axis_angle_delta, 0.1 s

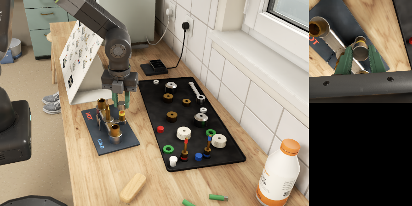R 484 -98 95, 5 9 -99, 90 -43 0, 28. Base. Camera 299 -918 670, 29 78 -56, 95 -32 4

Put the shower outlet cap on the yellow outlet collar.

position: 0.0 0.0 -0.3; gripper: 0.0
base: 0.0 0.0 0.0
